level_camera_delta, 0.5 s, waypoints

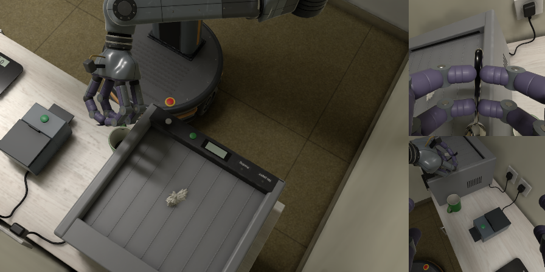R -437 744 678, 38 61 -69, -86 -3 -51, 151, tips 22 -87 176, 22 87 176, -22 87 176, -22 -87 176. L -156 941 406, -9 60 -80, -79 44 42, 3, tips 22 12 156, 22 -10 156, -22 -10 156, -22 10 155. Camera 1273, 6 92 38, 100 -6 0

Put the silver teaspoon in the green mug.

R500500500 L485518525476467515497t500494497i500510494m500508496r500492495
